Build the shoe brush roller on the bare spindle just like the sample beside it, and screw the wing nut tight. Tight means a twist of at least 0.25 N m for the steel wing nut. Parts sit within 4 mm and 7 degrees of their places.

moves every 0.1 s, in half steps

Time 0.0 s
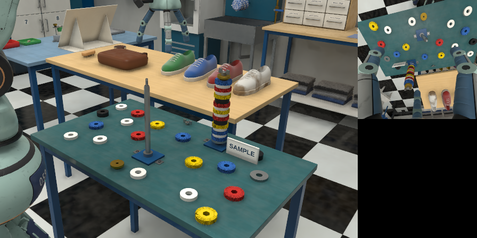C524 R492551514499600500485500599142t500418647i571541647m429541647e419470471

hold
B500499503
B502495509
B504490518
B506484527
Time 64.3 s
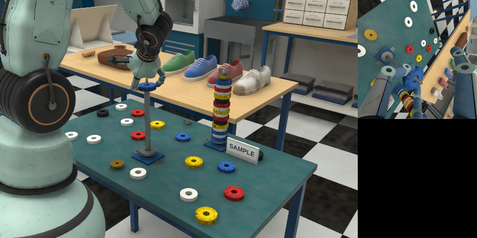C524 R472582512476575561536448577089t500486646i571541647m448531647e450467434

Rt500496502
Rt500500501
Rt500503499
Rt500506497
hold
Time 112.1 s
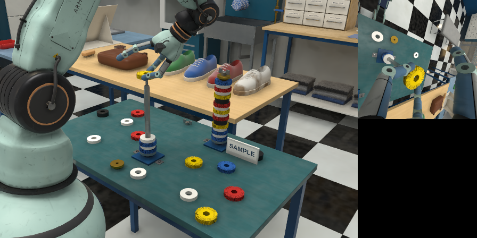C524 R476573507434575510454449573088t500486646i571541647m448531647e466477450

R500542500
R500538500501500498500
R500526500
R500518500
R500512500
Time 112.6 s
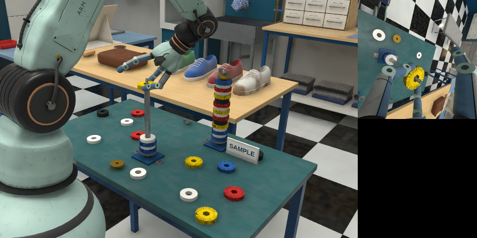C524 R476581507435575510453449572088t500486646i571541647m448531647e469479452

R500508500
hold
hold
hold
R500508500
R499516502
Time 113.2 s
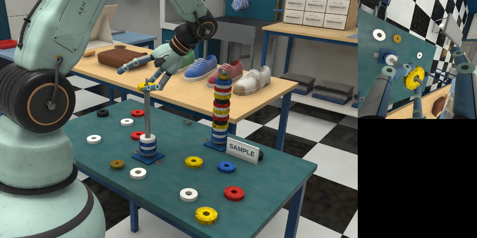C524 R476582507435575510453449572088t500486646i571541647m448531647e469480453

R499528502
R500544500
R500568500
R502586501
R502594501
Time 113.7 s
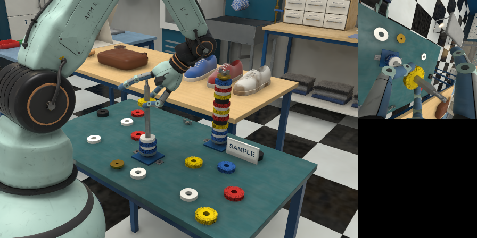C524 R476595507435575510453449572088t500486646i571541647m448530647e475486459

R500596500
R500594500
R500590500
R499568497
R500540496
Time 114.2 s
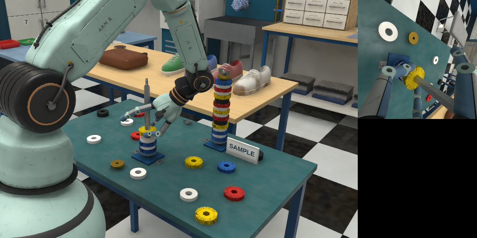C524 R476621507435575510453449572088t500486646i571541647m448531647e484500468

R499520497
hold
hold
hold
Rt500490499m493504500
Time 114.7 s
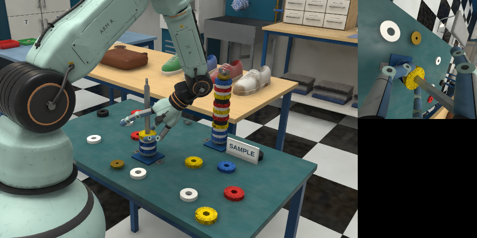C524 R476624507435575511453449572089t500486646i571541647m447531647e485501469

Rt500492498m492505500
Rt500492497m490506499
Rt500488500m492504499
Rt500491502
hold
